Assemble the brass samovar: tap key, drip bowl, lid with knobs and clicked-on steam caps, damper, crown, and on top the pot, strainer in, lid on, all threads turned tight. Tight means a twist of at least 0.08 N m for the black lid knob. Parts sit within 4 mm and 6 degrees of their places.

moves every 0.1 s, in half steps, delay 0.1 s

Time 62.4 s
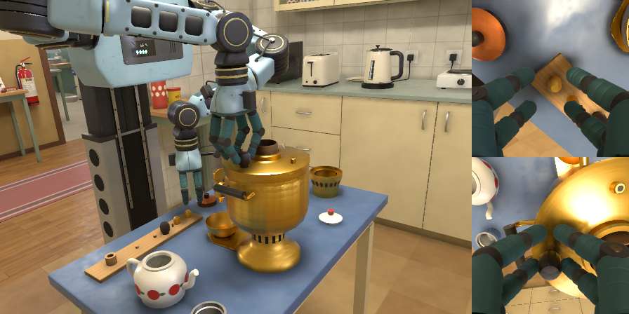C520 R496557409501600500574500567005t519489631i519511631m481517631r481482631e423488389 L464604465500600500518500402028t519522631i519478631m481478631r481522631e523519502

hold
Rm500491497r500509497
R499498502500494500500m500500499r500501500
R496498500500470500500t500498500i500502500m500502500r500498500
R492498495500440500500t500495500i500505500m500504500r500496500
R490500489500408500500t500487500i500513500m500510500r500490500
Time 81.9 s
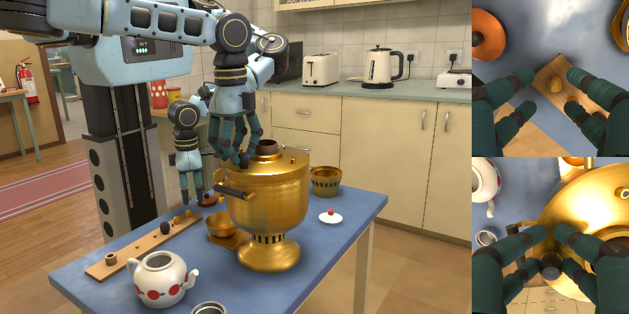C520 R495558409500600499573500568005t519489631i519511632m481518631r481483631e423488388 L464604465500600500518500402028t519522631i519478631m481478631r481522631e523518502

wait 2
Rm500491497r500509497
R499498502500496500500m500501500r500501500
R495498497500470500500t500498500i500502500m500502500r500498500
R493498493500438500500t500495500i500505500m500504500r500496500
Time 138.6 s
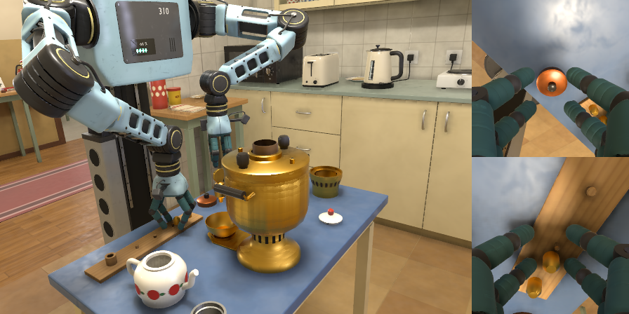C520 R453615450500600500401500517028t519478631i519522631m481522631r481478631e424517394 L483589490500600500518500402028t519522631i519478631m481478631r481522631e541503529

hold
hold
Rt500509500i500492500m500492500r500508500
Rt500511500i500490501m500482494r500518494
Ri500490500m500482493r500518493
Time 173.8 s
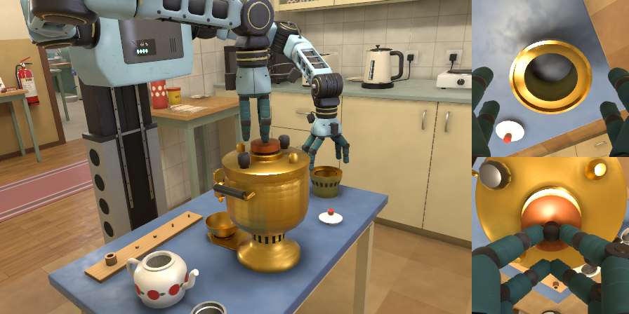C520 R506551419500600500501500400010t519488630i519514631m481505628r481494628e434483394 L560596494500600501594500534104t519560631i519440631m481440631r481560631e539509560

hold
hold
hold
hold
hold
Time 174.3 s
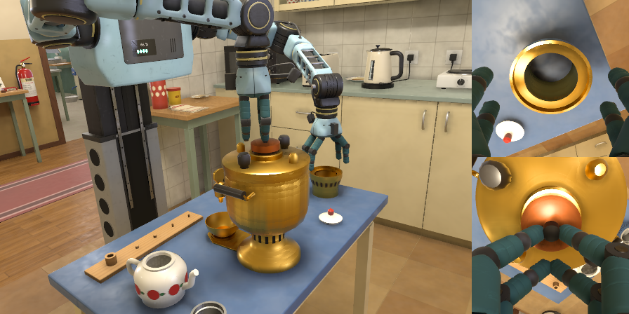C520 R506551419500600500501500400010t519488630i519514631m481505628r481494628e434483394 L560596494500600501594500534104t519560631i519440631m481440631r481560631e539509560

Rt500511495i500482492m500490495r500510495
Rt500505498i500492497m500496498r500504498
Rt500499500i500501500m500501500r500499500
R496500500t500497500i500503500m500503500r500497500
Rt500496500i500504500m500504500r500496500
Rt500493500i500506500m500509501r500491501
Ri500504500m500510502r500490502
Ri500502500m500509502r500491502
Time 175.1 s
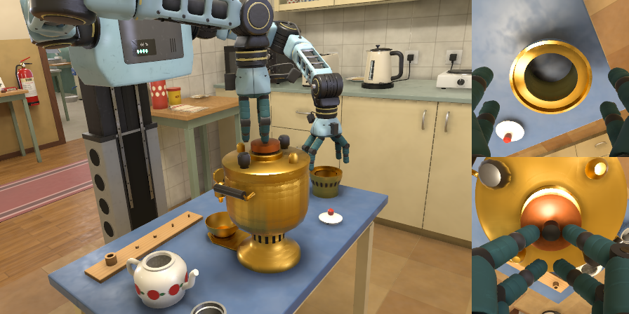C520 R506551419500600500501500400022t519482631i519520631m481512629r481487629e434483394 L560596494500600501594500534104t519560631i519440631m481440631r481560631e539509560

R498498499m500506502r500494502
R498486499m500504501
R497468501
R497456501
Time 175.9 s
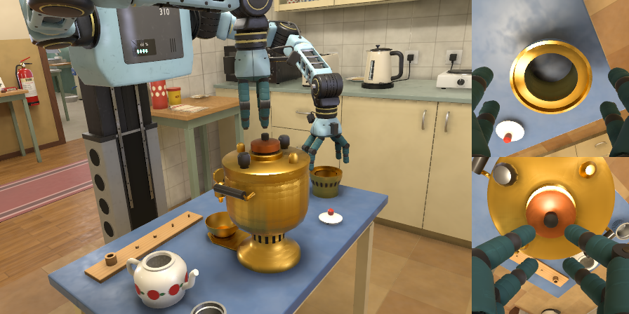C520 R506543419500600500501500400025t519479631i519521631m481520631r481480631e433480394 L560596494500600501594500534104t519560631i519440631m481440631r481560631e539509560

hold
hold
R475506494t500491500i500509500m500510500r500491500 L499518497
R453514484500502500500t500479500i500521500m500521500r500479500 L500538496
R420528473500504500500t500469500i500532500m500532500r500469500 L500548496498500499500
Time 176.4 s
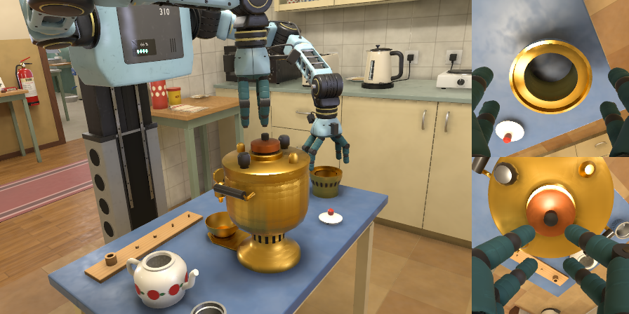C520 R505543419500600500501500400028t519477631i519522631m481522631r481478631e432480394 L560596494500600501594500534104t519560631i519440631m481440631r481560631e539509560

R396538462500506500500t500468500i500536500m500536500r500464500 L498542496
R381552455502508501500t500478500 L497526498
R376562452501510503500t500487499
R383578449501516503500e396530477
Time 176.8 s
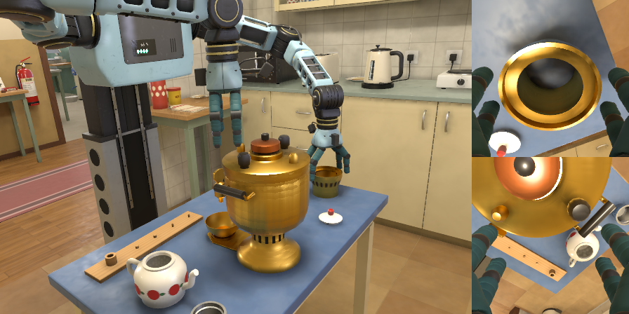C520 R490549413501600500498500400101t518441631i519558632m481558632r481442632e418482387 L560604493500600500594500534104t519560631i519440631m481440631r481560631e539512557

R394590447501520503500t500498500e407530486 L499500502
R410604445501526503500
R423612446500532500500
R433618445500534500500
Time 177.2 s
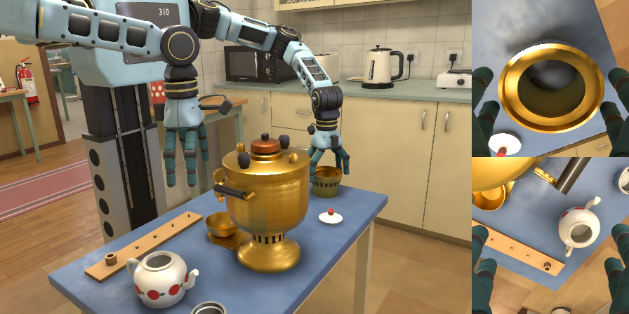C520 R471564404500600500487500401112t518436631i519564631m481564631r481436631e400488384 L560604493500600500594500534104t519560631i519440631m481440631r481560631e539513557

R442618446499534502500
R449606451499532502500
R457592456497528501500
R467572467498522499500
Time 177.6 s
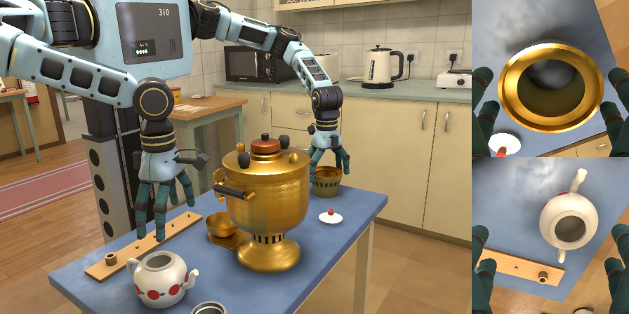C520 R461584394499600501467501406112t518436631i519564631m481564631r481436631e393495384 L560604493500600500594500534104t519560631i519440631m481440631r481560631e539513557

R476554475498516499500
R485532486498510499500
hold
hold
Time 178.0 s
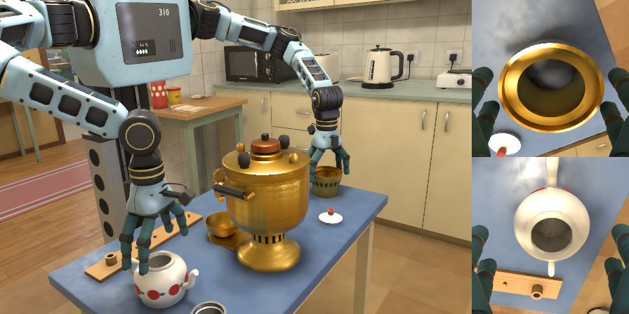C520 R456595389499600500457500410112t518436631i519564631m481564631r481436631e392499385 L560604493500600500594500534104t519560631i519440631m481440631r481560631e539513557

hold
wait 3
R501498503 L499500502
hold
hold
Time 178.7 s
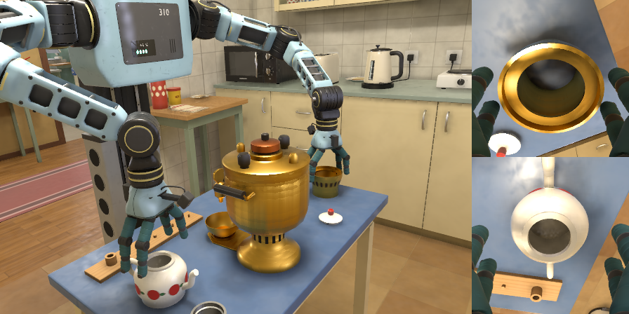C520 R456595389499600500456500410112t518436631i519564631m481564631r481436631e392499385 L560604493500600500594500534104t519560631i519440631m481440631r481560631e539513557

hold
hold
Lt500487500i500512500m500512500r500489500
Lr500488500
Lt500488500i500511500m500511500r500489500
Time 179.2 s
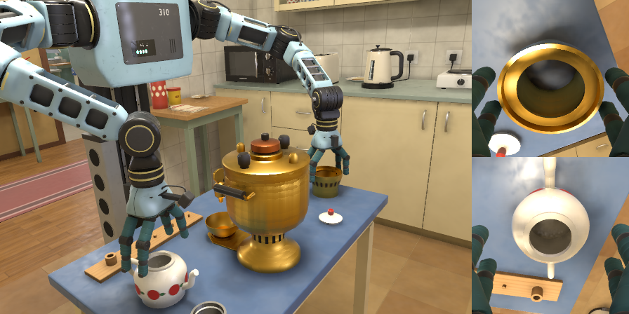C520 R456595389499600500456500410112t518436631i519564631m481564631r481436631e392499385 L560605493500600500594500534093t519554631i519445631m481445631r481555631e539513557

Lt500501500i500501500m500506500r500489500
L499498502t500496501i500505501m500505501r500496501
Lt500488501i500516501m500516501r500487501
Lt500481500i500527500m500526500r500476500
Lt499480499i500529499m500529499r500473499
Li500529499
hold
Lm500529499
Lt500482500
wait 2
L497474501
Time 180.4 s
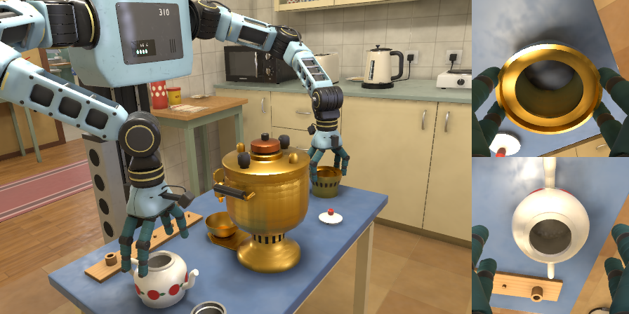C520 R456595389499600500456500410112t518436631i519564631m481564631r481436631e392499385 L560605493500600500594500534083t519549631i519449631m481450631r481548632e539513557

L493446496
L484414480
L471392460
L458382440
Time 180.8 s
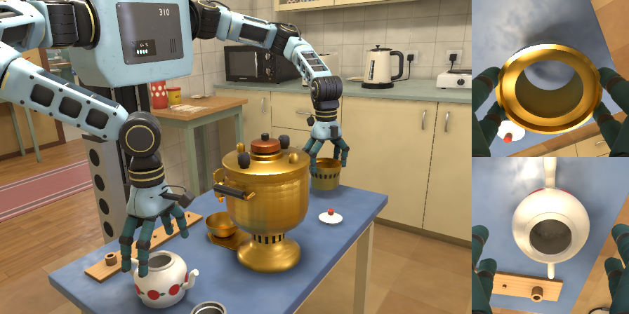C520 R456595389499600500456500410112t518436631i519564631m481564631r481436631e392499385 L559595492501600500594499534083t519549631i519449631m481450631r481548632e539510559

L447380426e515470462
L441382417e516468449
L438382415
L438384415
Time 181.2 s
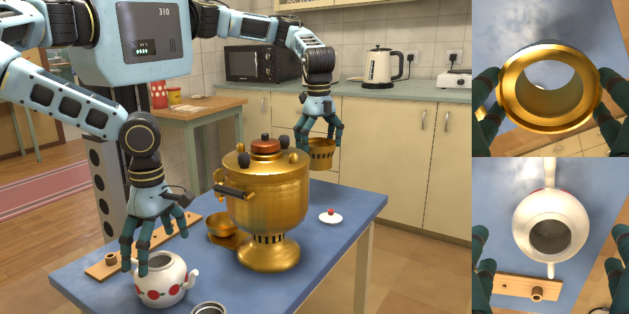C520 R456595389499600500456500410112t518436631i519564631m481564631r481436631e392499385 L550575479501600500594499535083t519549631i519449631m481450631r481548632e541505555

L438384415501500503500
L439384414
L439386414
L437388412
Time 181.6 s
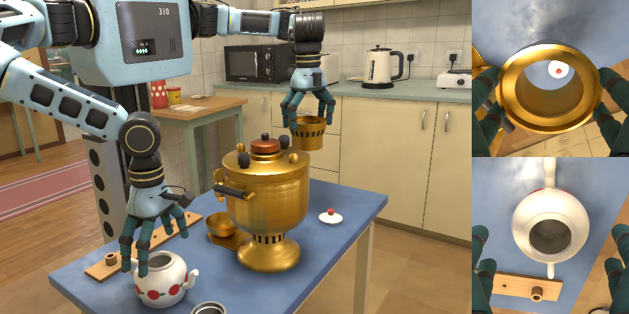C520 R456595389499600500456500410112t518436631i519564631m481564631r481436631e392499385 L540555464500600500594500535083t519549631i519449631m481450631r481548632e543500543

L437392410
L433398405
L431408399
L428424390
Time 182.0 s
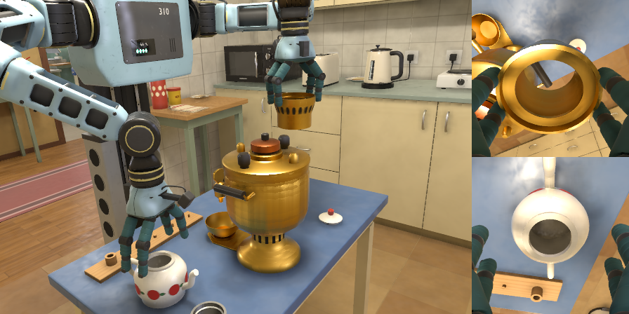C520 R456595389499600500456500410112t518436631i519564631m481564631r481436631e392499385 L529537448500600501594500535083t519549631i519449631m481450631r481548632e541493526

L427444384
L429468388
L437488398
L452512419
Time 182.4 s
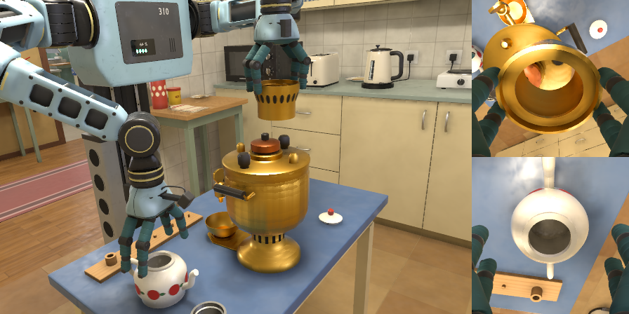C520 R456595389499600500456500410112t518436631i519564631m481564631r481436631e392499385 L517528428499600501594500535083t519549631i519449631m481450631r481548632e532487505

L467528444
L483542470
L495546490
L500534500
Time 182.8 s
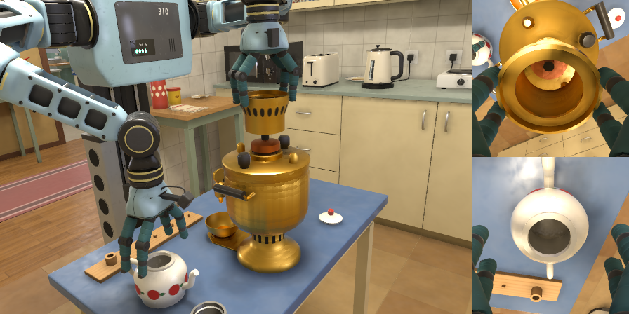C520 R456595389499600500456500410112t518436631i519564631m481564631r481436631e392499385 L511533419500600501594500535083t519549631i519449631m481450631r481548632e523487494

hold
hold
hold
hold
hold
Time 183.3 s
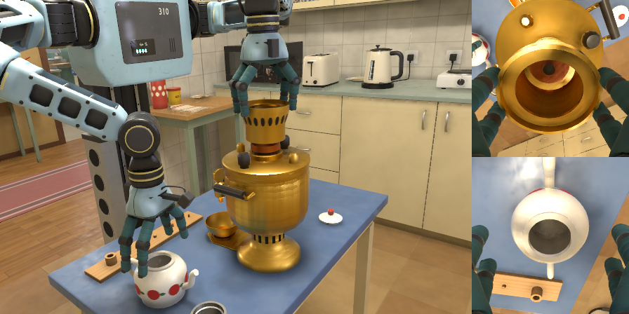C520 R456595389499600500456500410112t518436631i519564631m481564631r481436631e392499385 L511537418500600500594500535083t519549631i519449631m481450631r481548632e523489494

hold
L501498506
hold
L501498506
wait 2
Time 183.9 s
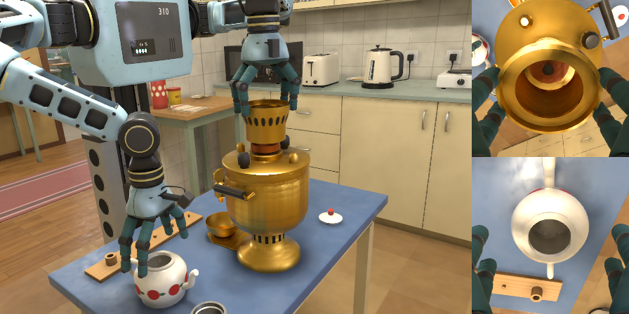C520 R456595389499600500456500410112t518436631i519564631m481564631r481436631e392499385 L511537419500600500594500535083t519549631i519449631m481450631r481548632e523490494

hold
L498500503
L496504502
L496508502
L496510502
L498512503
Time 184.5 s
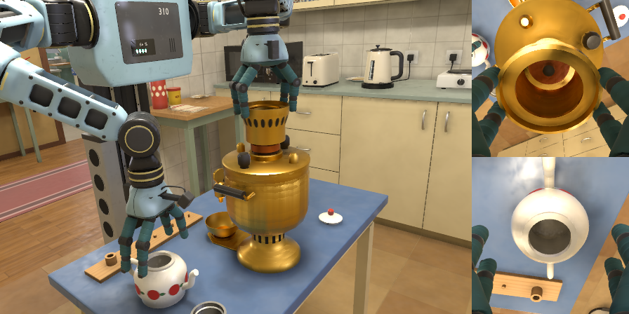C520 R456595389499600500456500410112t518436631i519564631m481564631r481436631e392499385 L511538418500600500594500535083t519549631i519449631m481450631r481548632e523490494

L498512503
L500512504
L500510504
L500510504
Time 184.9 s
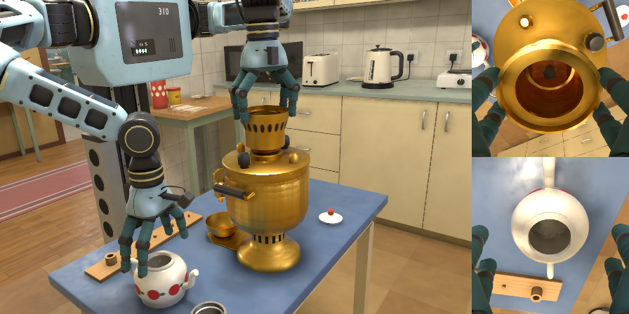C520 R456595389499600500456500410112t518436631i519564631m481564631r481436631e392499385 L511540418500600500594500535083t519549631i519449631m481450631r481548632e523491494

L500510504
L500512504
L501512503
L501512503
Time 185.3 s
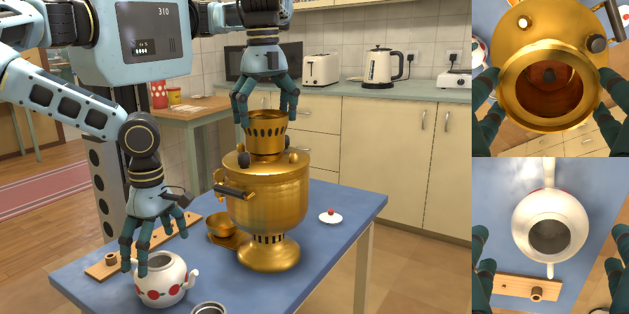C520 R456595389499600500456500410112t518436631i519564631m481564631r481436631e392499385 L511542419500600500594500535083t519549631i519449631m481450631r481548632e523492494

L498512503
L498512503
L500510504
L501510503
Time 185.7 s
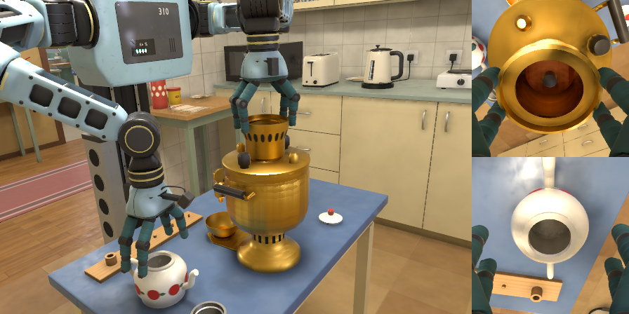C520 R456595389499600500456500410112t518436631i519564631m481564631r481436631e392499385 L511545418500600500594500535083t519549631i519449631m481450631r481548632e523493494

L501510503
L500510504
L498510503
L500508504
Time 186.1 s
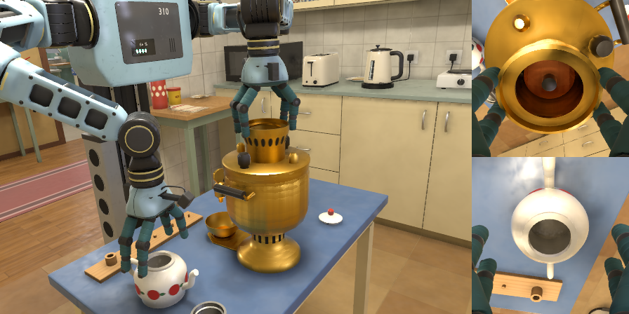C520 R456595389499600500456500410112t518436631i519564631m481564631r481436631e392499385 L511547418500600500594500535083t519549631i519449631m481450631r481548632e523494494

L500498504
hold
Lt499482500i501529499m501529499r501475499
hold
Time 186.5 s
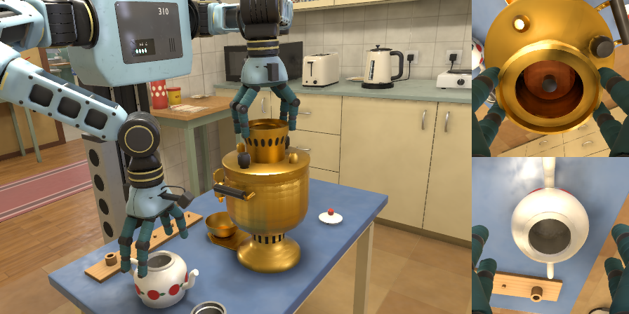C520 R456595389499600500456500410112t518436631i519564631m481564631r481436631e392499385 L511547418500600500594500535083t519549631i519449631m481450631r481548632e523494494

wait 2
Lt499486500i501522500m501522500r501481500
Lt500495501i500507501m500507501r500494501
Lt500501500i500499500m500499500r500501500
Lt500503500i500497500m500497500r500503500
Lt500505500i500495500m500495500r500505500
Lt500510500i500492500m500492500r500509500
Lt500507500i500494500m500494500r500507500
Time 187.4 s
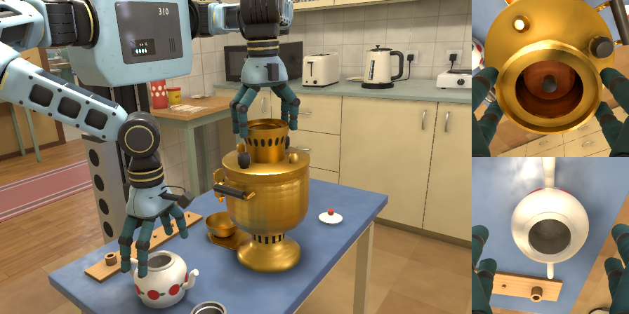C520 R456595389499600500456500410112t518436631i519564631m481564631r481436631e392499385 L511547419500600500594500535093t519553631i519445631m481445631r481553632e523494494

Li500498500m500498500r500504499
L499496502
L499478502t500499500
L499460502
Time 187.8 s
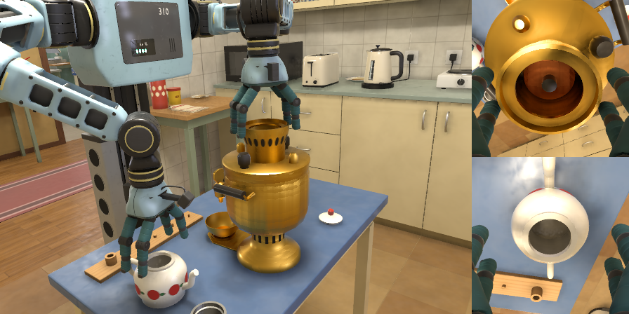C520 R456595389499600500456500410112t518436631i519564631m481564631r481436631e392499385 L511547418500600500594500535102t519559631i519441631m481441631r481558631e523494494

L500446504
L500446504
L500462504
hold
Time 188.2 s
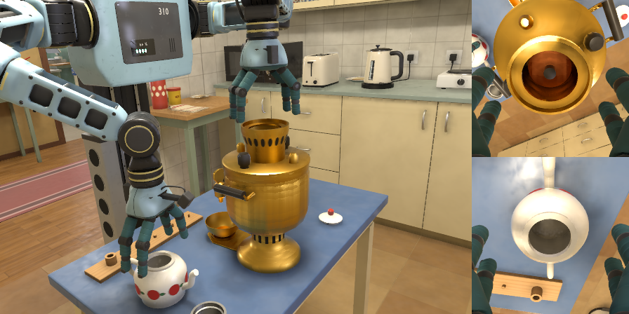C520 R456595389499600500456500410112t518436631i519564631m481564631r481436631e392499385 L511538418500600500594500535101t519558631i519441631m481441631r481558631e523491494

hold
hold
hold
R500518504 L510494525500516500500t500488500i500511500m500511500r500488500
R500540504 L524492548500536500500
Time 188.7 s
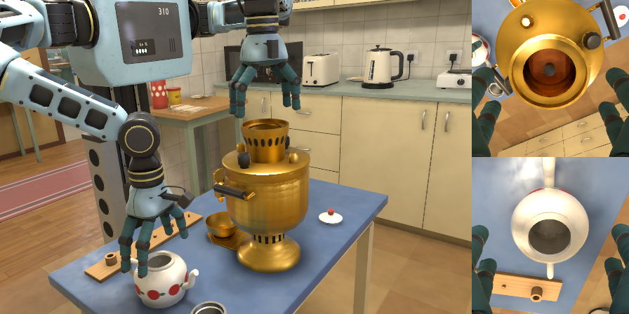C520 R456595389499600500456500410112t518436631i519564631m481564631r481436631e392499385 L511537418500600500594500535101t519558631i519441631m481441631r481558631e523490494

R500560504 L545496581500564500500t500488500i500511500m500511500r500488500
R500566504498498499500 L562508604500584500500t500488500i500511500m500511500r500488500
R499558502 L573534608500592500500t500488500i500511500m500511500r500488500
R499546502 L577562602502594501500t500488500i500511500m500511500r500488500
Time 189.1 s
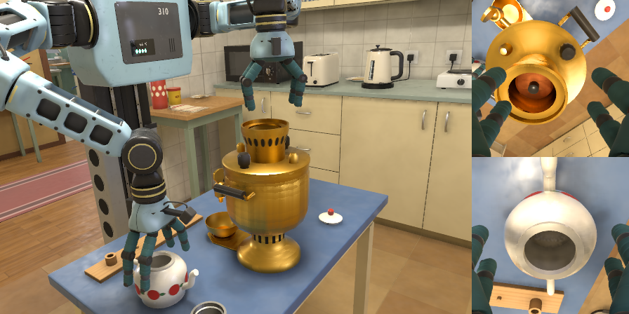C520 R456604389499600500457500410112t518436631i519564631m481564631r481436631e396503385 L517537429500600499600500504074t519543631i519453631m481454631r481545631e532490505

R499526502 L577590587503588499500t500488500i500511500m500511500r500488500
R499512502 L575610572503580499500t500488500i500511500m500511500r500488500
L570622557503574499500t500495500i500512500m500512500r500489500
R499500502 L567630547500570500500t500495500i500511500m500511500r500495500
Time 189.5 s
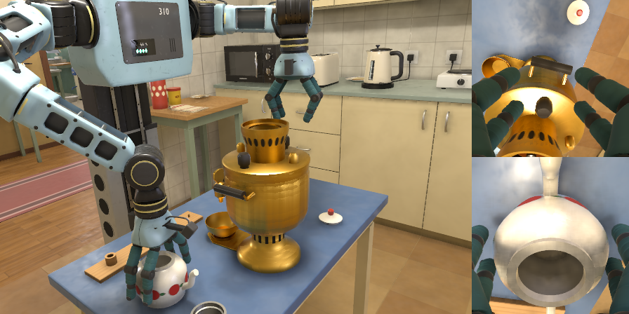C520 R456610389500600500457500410112t518436631i519564631m481564631r481436631e398505385 L531550444500600500588500453045t519528631i519466631m481467632r481531631e540497521

L561634542500568500500i500506500m500506500r500495500
L557638534498568499500i500503499m500503499r500497499
L550640525498566499500t500493498i500510497m500510497r500488497
L542640515499564497500t500499500i500502500m500502500r500499500
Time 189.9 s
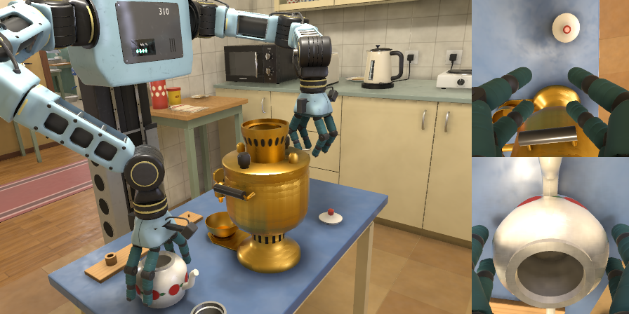C520 R456610389500600500457499410112t518436631i519564631m481564631r481436631e398506385 L542573451499600500561501421031t519523631i519476631m481476631r481524631e540505527

L530628505499558497500
L519612496498550496500i500497501m500497501
L509588489497538498500
L503564488497526498500
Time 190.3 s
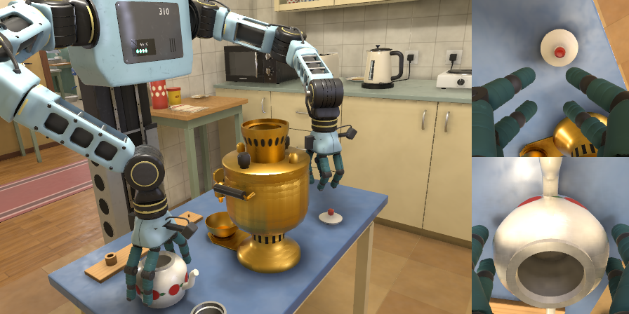C520 R456610389500600499457499410112t518436631i519564631m481564631r481436631e398506385 L548596452499600501530501405027t519522631i519478631m481479631r481522631e536514523

L501538491498516499500
hold
hold
hold
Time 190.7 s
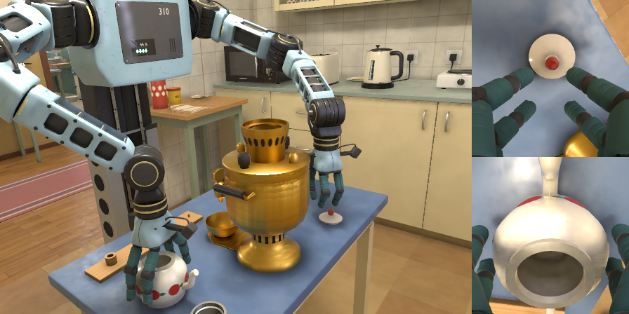C520 R456610389500600500457499410112t518436631i519564631m481564631r481436631e398506385 L549605451499600501518501402028t519522631i519477631m481478631r481522631e533518519

hold
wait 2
L498498499
hold
hold
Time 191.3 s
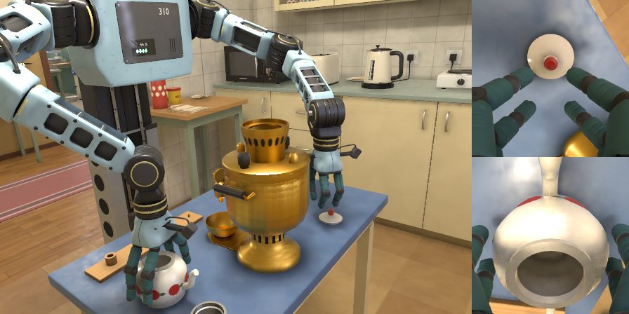C520 R456610389500600500457499410112t518436631i519564631m481564631r481436631e398506385 L549605450500600500518500402028t519522631i519477631m481478631r481522631e533518519

hold
hold
Rt500512500i500489500m500488500r500511500
hold
Rt500511500i500489500m500489500r500511500
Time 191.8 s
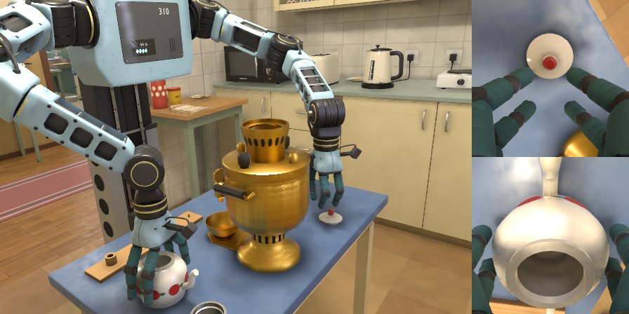C520 R456610389500600500457499410100t518442632i519559632m481558632r481441632e398506385 L549605450500600500518500402028t519522631i519477631m481478631r481522631e533518519

Rt500507499i500490499m500490499r500510499
Rt500501500i500501500m500499500r500499500
Rt500509501i500487502m500486502r500512502
Rt500518501i500473501m500472501r500526501
Rt500525500i500462498m500462498r500537498
hold
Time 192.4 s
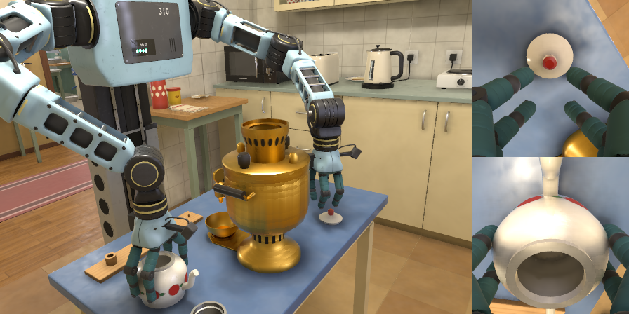C520 R456610389500600500457499410087t519448631i519552632m481552631r481448632e398506385 L549605450500600500518500402028t519522631i519477631m481478631r481522631e533518519

hold
R499474502501502498500
R501446503501506498500
R503408502500518500500
R507380504500532500500
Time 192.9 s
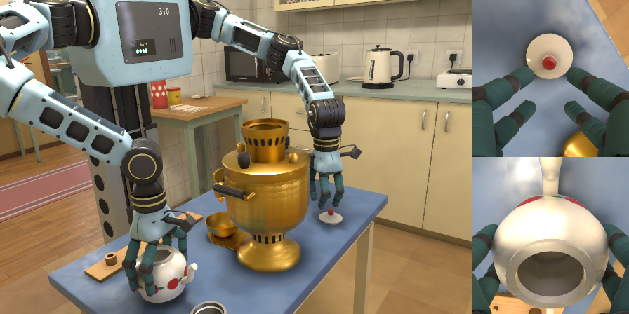C520 R456605389500600500455500411087t519449631i519552632m481552631r481449632e396504385 L549605450500600500518500402028t519522631i519477631m481478631r481522631e533518519

R513360506500552500500e466450497
R521352508502568501500e478448498
R532350513502576501500
R540354519502580501500
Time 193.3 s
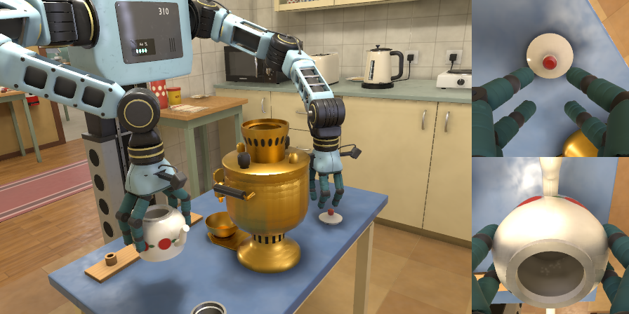C520 R459582390501600500430501429087t519449631i519552632m481552631r481449632e389496385 L549605450500600500518500402028t519522631i519477631m481478631r481522631e533518519

R550356525501578503500
R558360532501576503500
R565362536501574503500
R571366541502572501500e570450502
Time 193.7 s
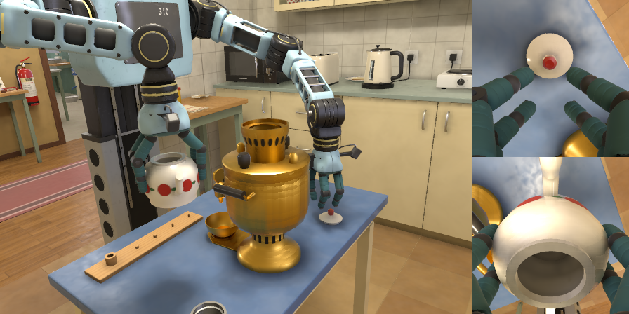C520 R468558394500600500405500468087t519449631i519552632m481552632r481449632e392489384 L549605450500600500518500402028t519522631i519477631m481478631r481522631e533518519

R577372547500570500500e581446507
R585380552500570500500e593444514
R594398560500572500500
R606416565500572500500
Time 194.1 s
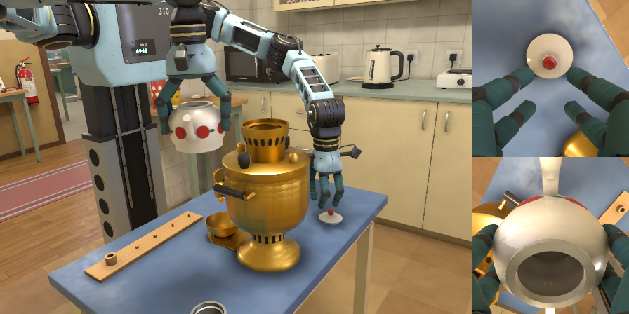C520 R481537401500600500401500510087t519449631i519552632m481552632r481449632e404480385 L549605450500600500518500402028t519522631i519477631m481478631r481522631e533518519

R611442571500570500500 L499498502
R611464571501566498500
R598488562501556498500
R579504551499544497500
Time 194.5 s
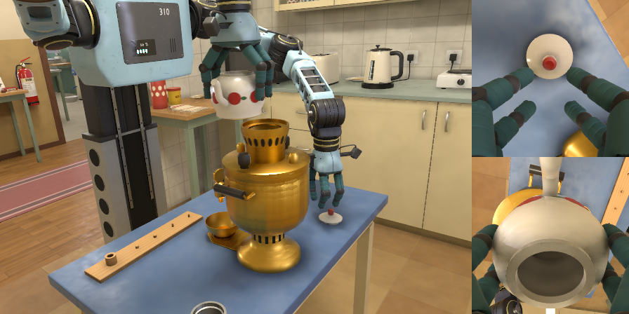C520 R501527412499600501413499549087t519449631i519552632m481552632r481449632e424474391 L549605450500600500518500402028t519522631i519477631m481478631r481522631e533518519

R552520533499530497500
R529528518499516497500
R512522508
hold
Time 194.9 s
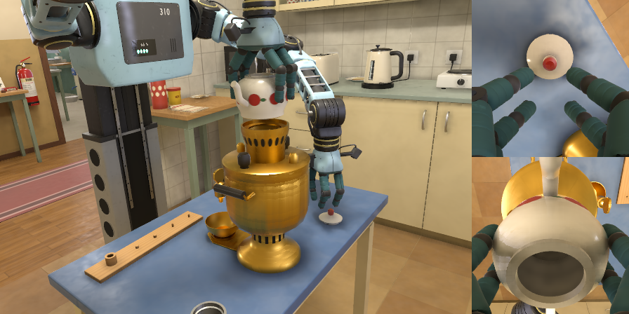C520 R510531418500600501423500564087t519449631i519552632m481552632r481449632e435474397 L549605450500600500518500402028t519522631i519477631m481478631r481522631e533518519

R497502501
R496500502500500500500
Rt499524500i501464498m501463497r501535498
Ri501464498m501463497r501535498
